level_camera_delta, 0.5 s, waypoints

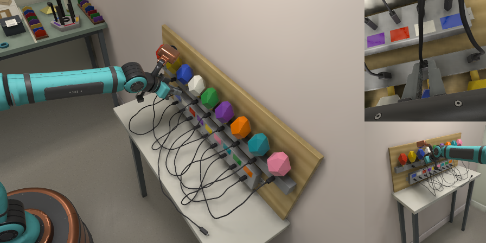R -18 736 868, 66 62 41, -53 0 85, 11. Camera 1761, 0 72 69, 100 0 0

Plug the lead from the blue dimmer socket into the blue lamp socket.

R506501504498499502489
